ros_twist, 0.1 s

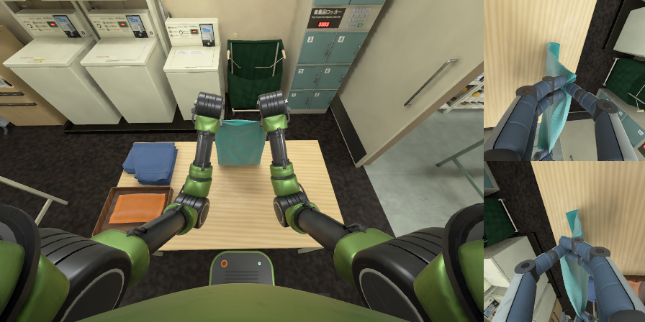R 684 -104 1220, 25 0 -97, -96 12 -25, 0, tips 0 -3 144, 12 1 145, -12 9 146. L 680 107 1220, 26 0 -97, 96 14 26, 0, tips 0 10 146, 12 -5 146, -12 -5 146. Base. Head 0 57. Camera 126 0 1781, 53 0 -85, 0 -100 0

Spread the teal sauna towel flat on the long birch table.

right_twist: {linear: {x: -0.080, y: 0.000, z: -0.080}, angular: {x: 0.00, y: 0.08, z: 0.00}}
right_gripper: {position: 0.000}
right_thumb: {thumb_x: 0.000, thumb_y: 0.000, thumb_z: 0.000}
right_index: {index_x: 0.000, index_y: 0.000, index_z: 0.000}
right_middle: {middle_x: 0.000, middle_y: 0.000, middle_z: 0.000}
left_twist: {linear: {x: -0.079, y: 0.003, z: -0.077}, angular: {x: 0.00, y: 0.08, z: 0.00}}
left_gripper: {position: 0.000}
left_thumb: {thumb_x: 0.000, thumb_y: 0.000, thumb_z: 0.000}
left_index: {index_x: 0.000, index_y: 0.000, index_z: 0.000}
left_middle: {middle_x: 0.000, middle_y: 0.000, middle_z: 0.000}
cmd_vel: {linear: {x: 0.000, y: 0.000}, angular: {z: 0.00}}
head: {pan: 0.00, tilt: 0.00}
